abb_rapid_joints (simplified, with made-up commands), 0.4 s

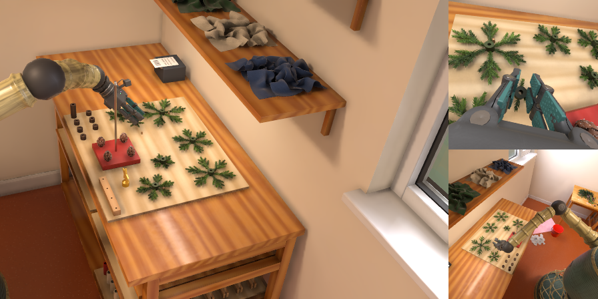R joints 118 -9 57 87 -106 -64 -71, 813 275 886, 70 -8 -71, -11 -99 0, 22. Torso joints 515. Camera 699 -1456 2084, 21 77 -61, 98 -18 12
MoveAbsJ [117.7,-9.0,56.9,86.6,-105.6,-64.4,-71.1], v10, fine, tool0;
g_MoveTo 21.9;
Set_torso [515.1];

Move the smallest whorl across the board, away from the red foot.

MoveAbsJ [116.3,-9.7,56.2,84.6,-106.7,-63.5,-71.3], v50, fine, tool0;
g_MoveTo 0.0;
